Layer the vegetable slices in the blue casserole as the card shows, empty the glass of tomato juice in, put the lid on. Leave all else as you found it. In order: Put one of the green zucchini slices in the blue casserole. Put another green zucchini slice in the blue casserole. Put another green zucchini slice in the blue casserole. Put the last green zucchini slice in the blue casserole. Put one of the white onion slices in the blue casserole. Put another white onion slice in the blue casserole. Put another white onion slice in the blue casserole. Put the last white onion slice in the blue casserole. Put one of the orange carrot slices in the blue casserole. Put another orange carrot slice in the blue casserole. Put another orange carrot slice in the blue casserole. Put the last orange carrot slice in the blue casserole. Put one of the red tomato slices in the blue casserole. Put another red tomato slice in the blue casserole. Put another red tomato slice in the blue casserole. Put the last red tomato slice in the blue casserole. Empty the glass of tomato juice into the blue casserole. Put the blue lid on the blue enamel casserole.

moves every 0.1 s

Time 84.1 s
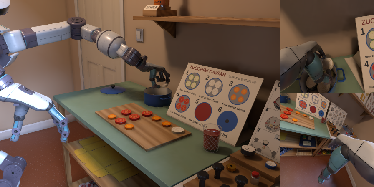C518 R424587423500600500600500509119t521486652i530630654m506630655e310465393 L532607609538590477428513431031t524477637i524406639m509445584e400527665

L500513506
L499505502
L499501500501499500500
hold
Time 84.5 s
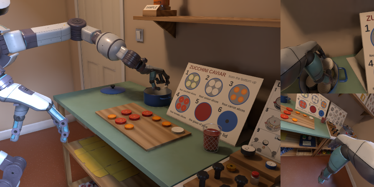C518 R424587423500600500600500509119t521486652i530630654m506630655e310465393 L532609610539589477430513430031t524477637i524406639m509445584e400529665

L501501499500500500500
hold
L500500500
hold
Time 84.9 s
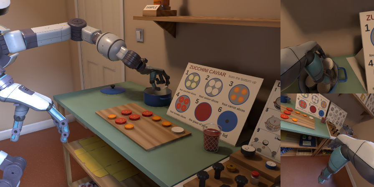C518 R424587423500600500600500509119t521486652i530630654m506630655e310465393 L532609610539589477430513430031t524477637i524406639m509445584e400529665

hold
hold
L500499500
hold
hold
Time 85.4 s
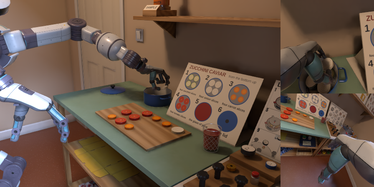C518 R424587423500600500600500509119t521486652i530630654m506630655e310465393 L532609610539589477430513430031t524477637i524406639m509445584e400529665

hold
L499510501
L499521501
L500529501e504512497
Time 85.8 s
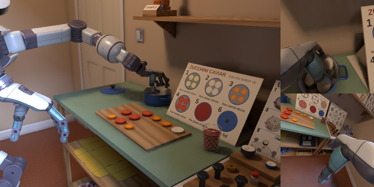C518 R424587423500600500600500509119t521486652i530630654m506630655e310465393 L532615610539589477430513430031t524477637i524406639m509445584e401532665

L501529501
L501523499
L501516498
L502506498
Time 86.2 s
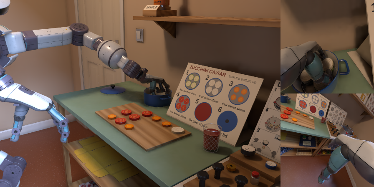C518 R424587423500600500600500509119t521486652i530630654m506630655e310465393 L532623610539589477430513430031t524477637i524406639m509445584e402537663

hold
hold
hold
hold
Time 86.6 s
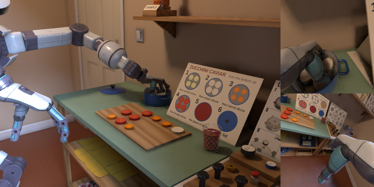C518 R424587423500600500600500509119t521486652i530630654m506630655e310465393 L533623610539589477430513430031t524477637i524406639m509445584e403537663

L500499500t500499501i500501501m500500501
L500498500t499502506i499498505m500500504
L500496500t498505508i498495508m500500507
L500495500t498506508i498494508m500500507
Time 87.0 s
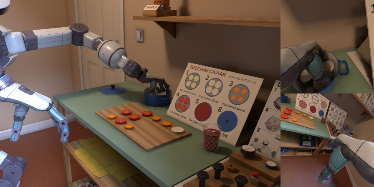C518 R424587423500600500600500509119t521486652i530630654m506630655e310465393 L533622610539589477430513430036t522480644i522402646m509445589e403537663

L499494500t498504504m500500505
L499492501e499494501
L499488501e497489502
L499483501t501500500
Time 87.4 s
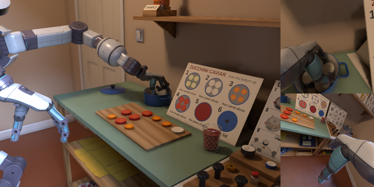C518 R424587423500600500600500509119t521486652i530630654m506630655e310466393 L532619610539589477430513430040t521483646i521399649m508445593e402534664

L498477500t501502501
L498471496500501500500
L494469483502506502500e498479498
L490471468505510503500e500475494
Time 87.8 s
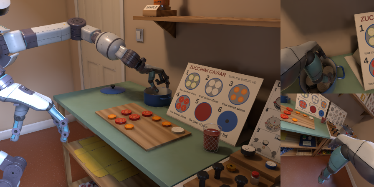C518 R424587423500600500600500509119t521486652i530630654m506630655e310466393 L530606605537590477426513434042t522485647i521399649m508445593e400528665

L486479456506513504500e505479489
L484492450506514504500e508485486
L488497447506514504500e513489480
L493501446506514505500e516490475
